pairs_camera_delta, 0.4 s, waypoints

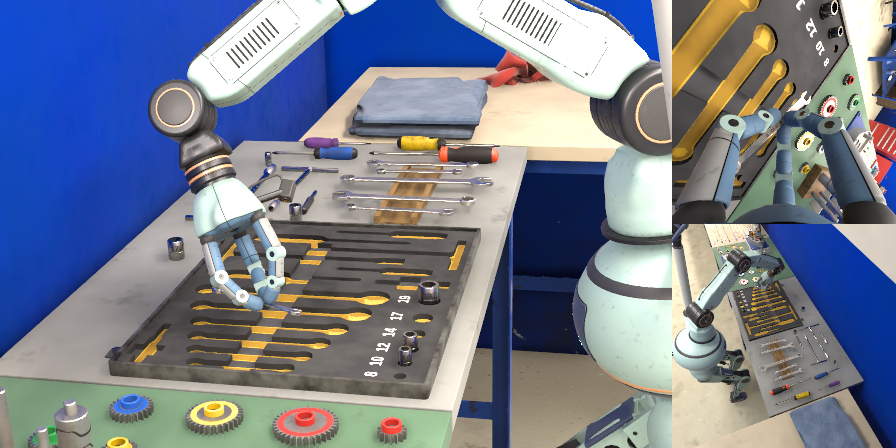R -88 88 1366, 41 90 -13, -6 -11 -99, 6, tips 0 -13 146, 6 4 144, -11 6 146. Base. Camera 1423, -5 -94 -34

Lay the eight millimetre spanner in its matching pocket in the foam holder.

position x=-18 y=+40 z=-43 rotation rx=-2.3 ry=-16.2 rz=-4.9 grip=-6 thumb thumb_x=-1 thumb_y=+8 thumb_z=-4 index index_x=+1 index_y=-1 index_z=+0 middle middle_x=+7 middle_y=-9 middle_z=-6 | base forward=-1 left=+0 turn_left=+0.0
